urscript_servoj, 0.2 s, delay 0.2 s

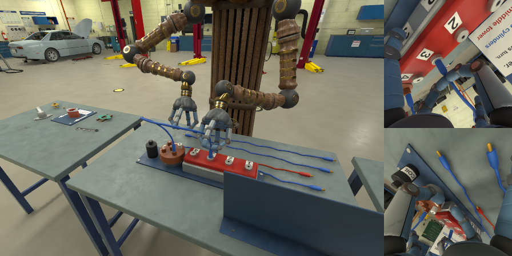R joints 63 65 -135 134 9 -76 -5, 483 -160 104, 51 7 -86, -14 99 0, 27, tips 0 -23 163, 146 0 157, 0 23 163, -140 0 163. L joints 64 18 -106 116 -16 -80 -43, 647 52 142, 71 3 -70, -2 100 2, 0, tips 0 8 159, 119 0 175, 0 -9 160, -121 0 174. Torso joints 534. Base. Camera 1211 215 592, -79 -34 -51, -39 92 -2
servoj([1.0938, 1.1397, -2.3609, 2.3420, 0.1546, -1.3205, -0.0861]) # right
rq_move(220) # right
set_thumb([0.000, -0.023, 0.163]) # right
set_index([0.146, 0.000, 0.157]) # right
set_middle([0.000, 0.023, 0.163]) # right
set_ring([-0.140, 0.000, 0.163]) # right
servoj([1.1157, 0.3195, -1.8427, 2.0313, -0.2743, -1.3940, -0.7539]) # left
rq_move(255) # left
set_thumb([0.000, 0.008, 0.159]) # left
set_index([0.119, 0.000, 0.175]) # left
set_middle([0.000, -0.009, 0.160]) # left
set_ring([-0.121, 0.000, 0.174]) # left
set_torso([0.534])
set_base([0.000, 0.000, 0.0000])

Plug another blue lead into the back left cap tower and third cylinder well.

servoj([1.0959, 1.1417, -2.3612, 2.3485, 0.1538, -1.3241, -0.0855]) # right
set_index([0.145, 0.000, 0.158]) # right
set_ring([-0.146, 0.000, 0.157]) # right
servoj([1.1267, 0.3182, -1.8560, 2.0390, -0.2773, -1.4007, -0.7555]) # left
rq_move(212) # left
set_thumb([0.000, 0.026, 0.164]) # left
set_index([0.145, 0.000, 0.158]) # left
set_middle([0.000, -0.028, 0.165]) # left
set_ring([-0.149, 0.000, 0.154]) # left
set_torso([0.533])
set_base([0.000, 0.000, 0.0006])
